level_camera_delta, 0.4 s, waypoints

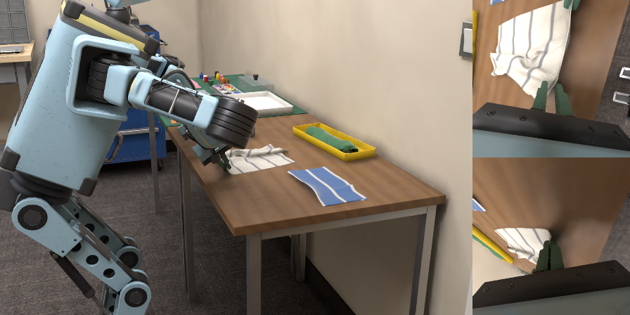R -39 577 1538, 33 81 48, -83 50 -26, 2. L -86 576 1688, 55 82 -15, -83 50 -26, 16. Base. Camera 1381, 0 34 94, 100 1 0

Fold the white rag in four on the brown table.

R500500500500500500498 L495467506502501511512 B500500500
